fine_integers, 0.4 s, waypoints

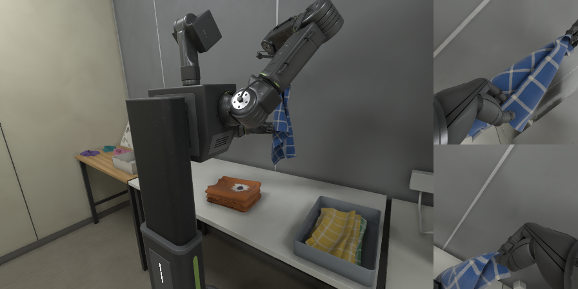R 542 -139 572, 17 -3 -98, 97 -17 17, 0, tips 14 28 105, 18 40 105, 4 41 107, -10 38 102, -23 40 91. L 489 -106 361, -20 -98 3, -98 20 0, 5, tips 13 -29 105, 17 -48 105, 3 -47 106, -11 -45 102, -23 -53 92. Base. Camera -469 -522 547, 75 61 -25, 62 -78 -6
54234,-13901,57245,23001,19291,1669,0,1384,2842,10482,1794,4006,10484,402,4084,10679,-1021,3792,10172,-2331,4018,9122,48866,-10626,36074,10425,-12678,10712,522,1312,-2950,10484,1733,-4805,10543,303,-4659,10573,-1088,-4524,10200,-2328,-5335,9209,0,0,0

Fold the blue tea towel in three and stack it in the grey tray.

54236,-13873,57255,22994,19294,1663,0,1627,5944,8991,1545,2496,9680,422,2930,10024,-1021,3786,10172,-2331,4062,9170,48580,-10243,36181,10341,-12720,10617,0,1295,-3838,10497,1736,-3928,10463,298,-3803,10490,-1093,-3854,10213,-2343,-4347,9214,0,-1,1
